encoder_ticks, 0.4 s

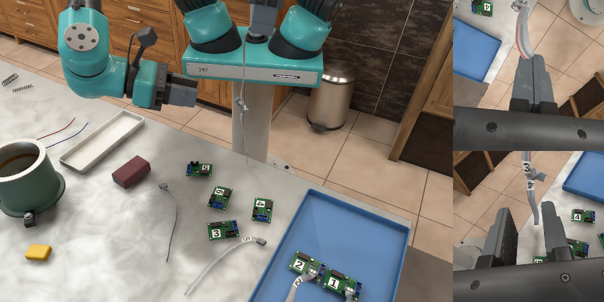R joints -2 45 80 54 78 -124, 637 -71 1019, -20 94 -28, 97 23 6, 28. L joints -28 31 86 -12 70 122, 609 60 1149, 0 -12 -99, -100 2 0, 0. Camera 1184 95 1395, -72 -13 -68, -16 99 -1
2020,2563,2959,2661,2941,635,28,1733,2398,3029,1908,2843,3431,0

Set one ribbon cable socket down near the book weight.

1913,2572,2893,2442,2915,736,28,1764,2386,3029,2014,2799,3360,0
